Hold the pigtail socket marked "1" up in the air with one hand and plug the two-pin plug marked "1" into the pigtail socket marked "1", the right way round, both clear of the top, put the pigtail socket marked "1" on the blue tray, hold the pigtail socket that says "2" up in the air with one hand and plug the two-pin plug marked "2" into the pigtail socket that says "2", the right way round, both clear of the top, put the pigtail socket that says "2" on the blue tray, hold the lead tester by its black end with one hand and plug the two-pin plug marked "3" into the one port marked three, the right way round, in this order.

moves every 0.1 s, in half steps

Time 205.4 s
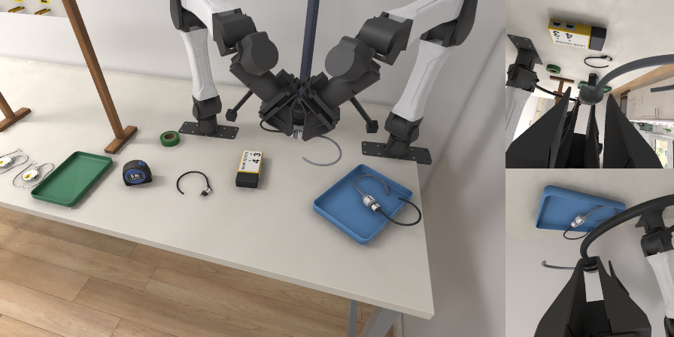C543 R516611403571570489519496598017 L524609402431571512480497402040

R518510508504508507500 L509448431497474503500
R532520517508518517500 L522448392497460503500
R547530519506530530500 L544468371499450501500
R555532506496544537500 L558482363501446501500
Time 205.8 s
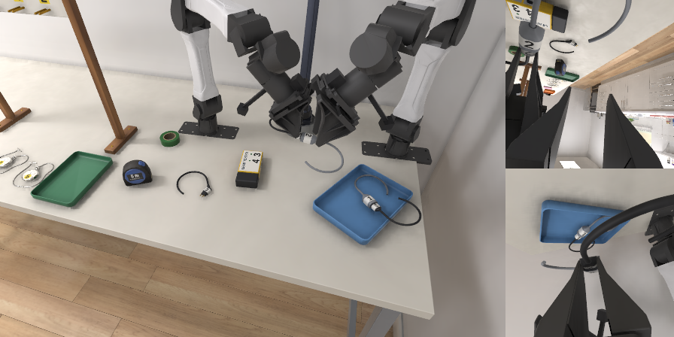C543 R522615406559579483533496594017 L529600382429570493506496400041

R566526480480554535500 L577496365501446501500
R572522454468562527500 L587500370500446500500
R584530429464566512500 L595504382499448501500
R598548414466568496500 L597506393499450501500
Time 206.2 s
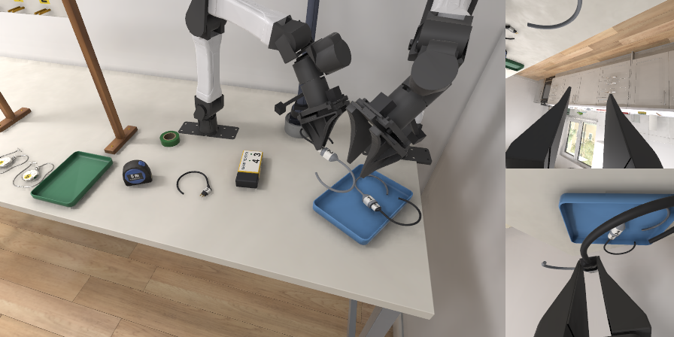C543 R535621397532580449567519572017 L546601359435570470539496408041

R598572414478560482500 L585506415500460500500
R589590422487554474500 L566510441503470500500
R573602437497542473500 L538508467501482501500
R555602451499534476500 L516502485
